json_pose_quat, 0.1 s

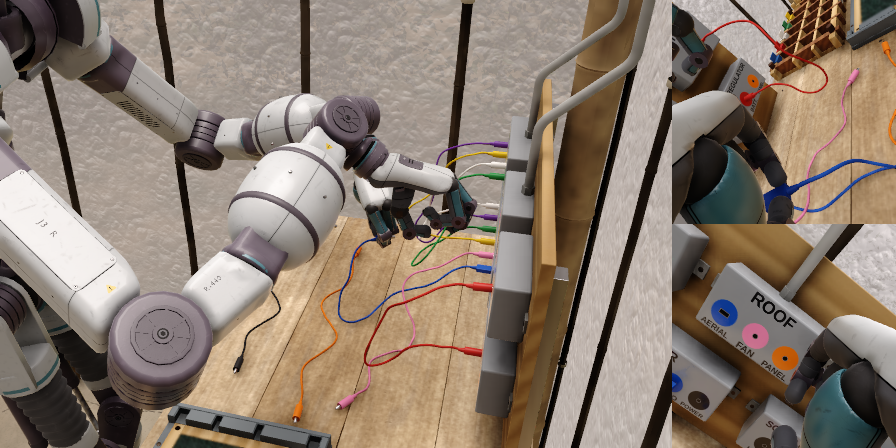R 732 -82 263, 29 -11 -95, 94 -16 30, 12, tips 24 35 133, 26 82 135, 9 54 92. L 646 78 150, 22 -5 -97, -28 95 -11, 3, tips 23 -41 133, 27 -72 136, 9 -56 78. Base. Camera 571 -1038 872, -1 85 -52, 100 2 0
{"right": {"position": [0.732, -0.082, 0.263], "rotation": [0.135, 0.757, 0.635, 0.078], "gripper": 0.012, "thumb": [0.024, 0.035, 0.133], "index": [0.026, 0.082, 0.135], "middle": [0.009, 0.054, 0.092]}, "left": {"position": [0.646, 0.078, 0.150], "rotation": [0.105, -0.145, 0.983, -0.039], "gripper": 0.003, "thumb": [0.023, -0.041, 0.133], "index": [0.027, -0.072, 0.136], "middle": [0.009, -0.056, 0.078]}, "base": [0.000, 0.000, 0.000]}

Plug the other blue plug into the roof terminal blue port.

{"right": {"position": [0.732, -0.082, 0.264], "thumb": [0.025, 0.035, 0.133], "middle": [0.009, 0.054, 0.093]}, "left": {"position": [0.651, 0.067, 0.173], "rotation": [0.102, -0.059, 0.992, -0.043], "gripper": 0.000, "thumb": [0.026, -0.059, 0.125], "index": [0.031, -0.055, 0.125]}}
